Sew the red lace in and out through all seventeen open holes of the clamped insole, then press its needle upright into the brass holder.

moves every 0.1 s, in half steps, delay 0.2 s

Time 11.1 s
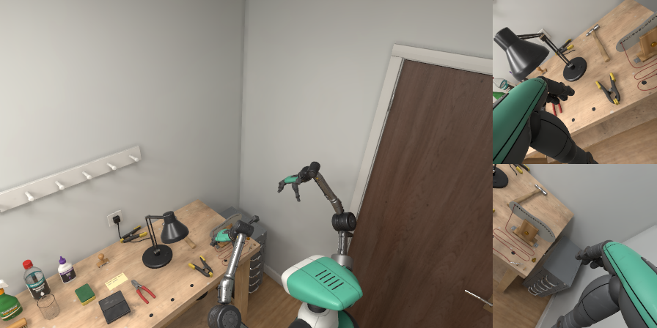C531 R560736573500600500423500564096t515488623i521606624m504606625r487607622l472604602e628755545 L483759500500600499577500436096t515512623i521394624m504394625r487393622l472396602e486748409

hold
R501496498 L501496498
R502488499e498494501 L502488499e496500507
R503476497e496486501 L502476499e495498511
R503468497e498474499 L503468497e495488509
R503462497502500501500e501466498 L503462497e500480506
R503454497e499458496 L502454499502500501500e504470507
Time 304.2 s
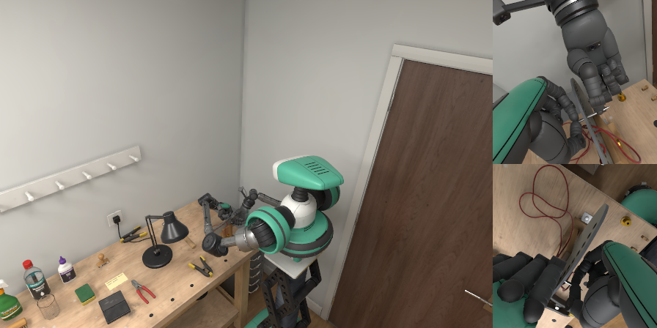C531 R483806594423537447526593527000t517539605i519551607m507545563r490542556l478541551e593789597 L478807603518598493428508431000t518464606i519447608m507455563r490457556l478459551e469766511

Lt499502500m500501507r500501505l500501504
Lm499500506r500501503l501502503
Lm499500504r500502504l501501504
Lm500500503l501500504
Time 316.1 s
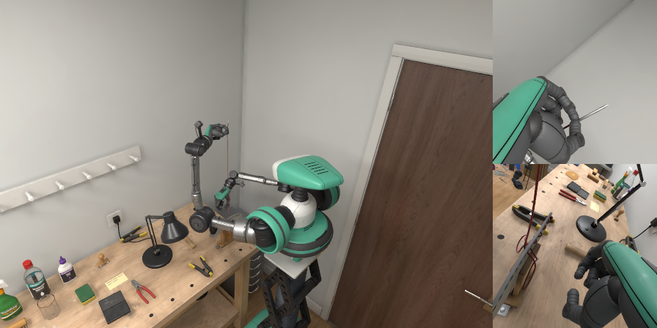C531 R471802620504598481424491436006t517532606i518563608m506543574r490540566l478539559e564755622 L480644576590499544544503410000t518461606i519448608m507455563r490457556l478458551e455730516

L485400463525498484500
L485400463525498484500
L488400461525498484500
L488400459523500483500
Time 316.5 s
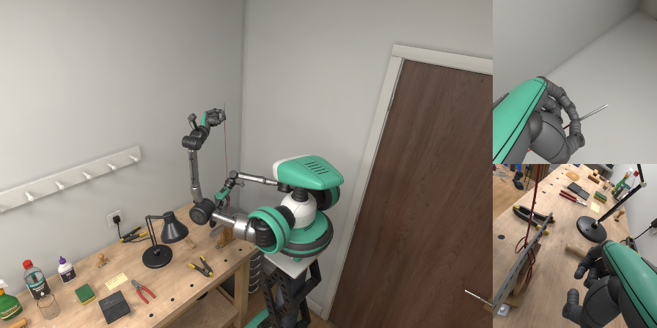C531 R471802620504598481424491435006t517532606i518563608m506543574r490540566l478539559e564755622 L477619568588480544547516413000t518461606i519448608m507455563r490457556l478458551e456718518

L491402456524500482500
L492404454526500482500
L492408454523498483500
L494412455523498485500
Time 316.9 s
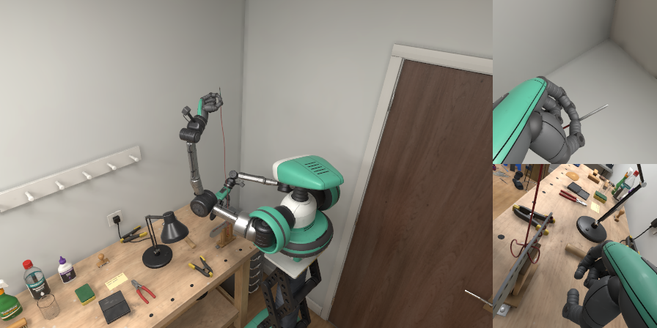C531 R471802620504598481424491435006t517532606i518563608m506543574r490540566l478539559e564755622 L474598559584463539549525416000t518461606i519448608m507455563r490457556l478458551e458708519

L496418453520498487500
L500424454518498486500
L502430453518498488500
L507436452517498490500
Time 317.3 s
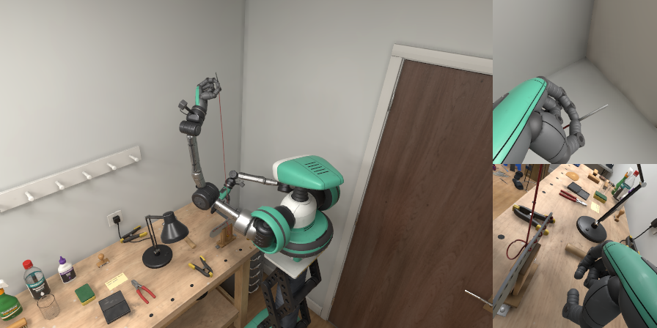C531 R471802620504598481424491435006t517532606i518563608m506543574r490540566l478539559e564755622 L473581549580450533553532421000t518461606i519448608m507455563r490457556l478458551e460698518

L511438451517500492500
L516440448517500492500
L519442447516498494500
L520444448516498494500
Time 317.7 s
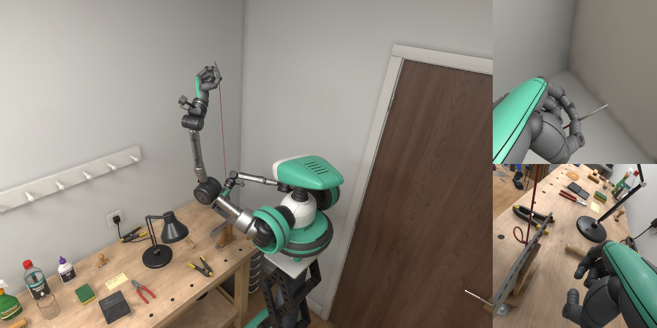C531 R471802620504598481424491435006t517532606i518563608m506543574r490540566l478539559e564755622 L474569541577443528555537425000t518461606i519448608m507455563r490457556l478458551e462692517

L521446446516498494500
L523450446516500494500
L523454446514500495500
L524456450513502497500
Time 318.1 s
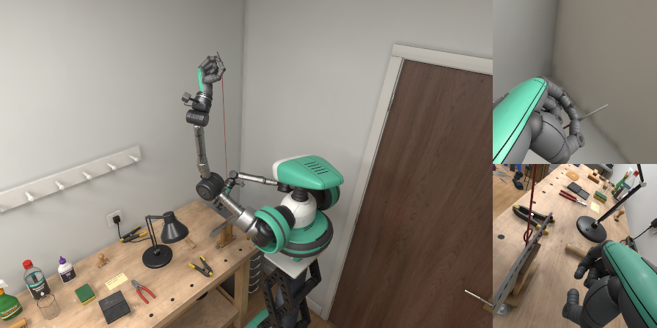C531 R471802620504598481424491435006t517532606i518563608m506543574r490540566l478539559e564755622 L479557528574436521557544431000t518461606i519448608m507455563r490457556l478458551e466682514

L521462454511502497500
L519468462509500496500i504517486
L515476469507500498500
L510482480507500498500
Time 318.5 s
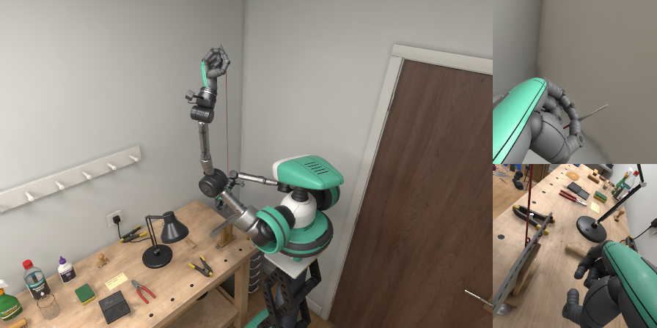C531 R471802620504598481424491435006t517532606i518563608m506543574r490540566l478539559e564755622 L483549519573433515558548434000t518461606i519448608m507455563r490457556l478458551e469677511

L505490489
L503496497
hold
hold
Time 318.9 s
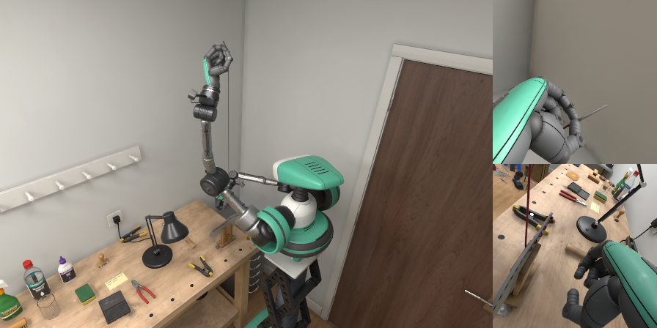C531 R471802620504598481424491435006t517532606i518563608m506543574r490540566l478539559e564755622 L484546516572432513558549435000t517461606i519448608m507455563r490457556l478458551e471675511

hold
hold
hold
hold
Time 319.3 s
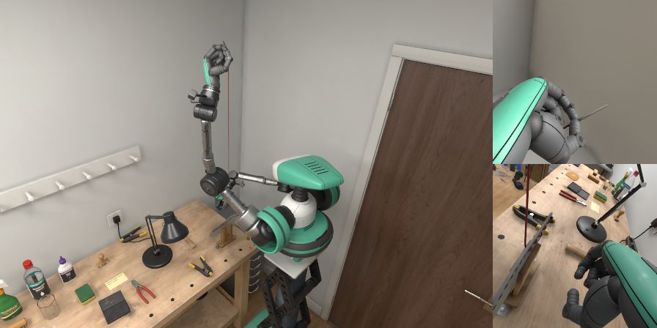C531 R471802620504598481424491435006t517532606i518563608m506543574r490540566l478539559e564755622 L484546516572432513558549435000t517461606i519448608m507455563r490457556l478458551e471675511

hold
hold
hold
hold
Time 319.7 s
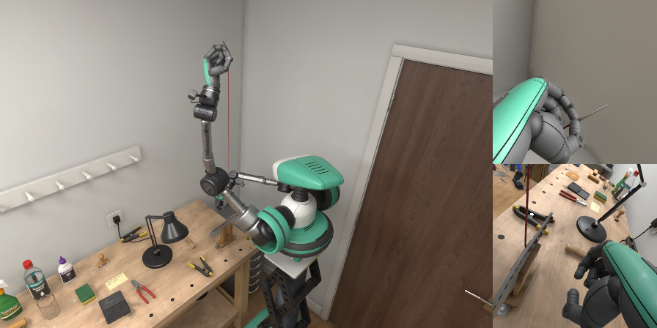C531 R471802620504598481424491435006t517532606i518563608m506543574r490540566l478539559e564755622 L484546516572432513558549435000t517461606i519448608m507455563r490457556l478458551e471675511

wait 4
L498506508498500499500
L493514519496500501500
L484530537491500502500
L475546553486500505500
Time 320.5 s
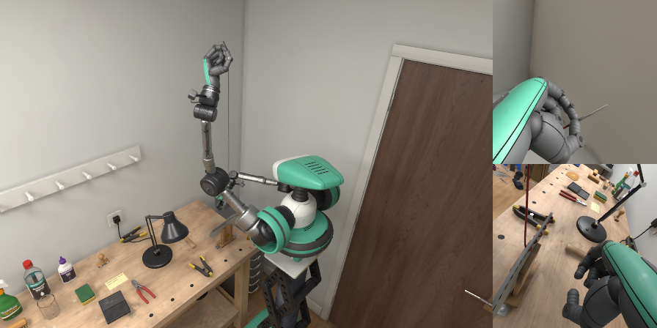C531 R471802620504598481424491435006t517532606i518563608m506543574r490540566l478539559e564755622 L484547517572432514558549435000t517461606i519448608m507455563r490457556l478458551e470676511

L470558566482500505500
L468566572479500507500
L471572575479500507500
L476576572479502507500
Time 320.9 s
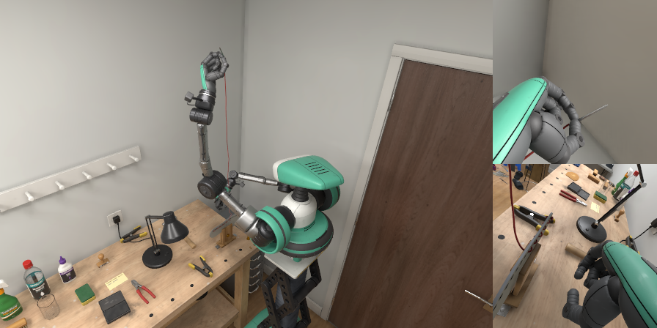C531 R471802620504598481424491435006t517532606i518563608m506543574r490540566l478539559e564755622 L479557529574436521557543430000t517461606i519448608m507455563r490457556l478458551e465684515

L481578569477502508500
L486582567476502512500
L493586562477502515500
L498588560477502515500
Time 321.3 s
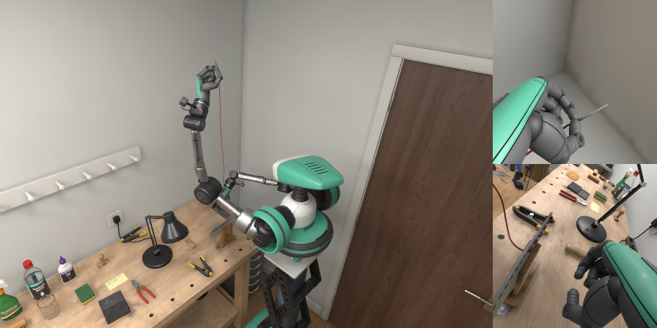C531 R471802620504598481424491435006t517532606i518563608m506543574r490540566l478539559e564755622 L474572542577442528555536424000t517461606i519448608m507455563r490457556l478458551e462693518

L504592555477502515500
L505594551477502515500
L508596548477500515500t502485491
L511596544478500511500
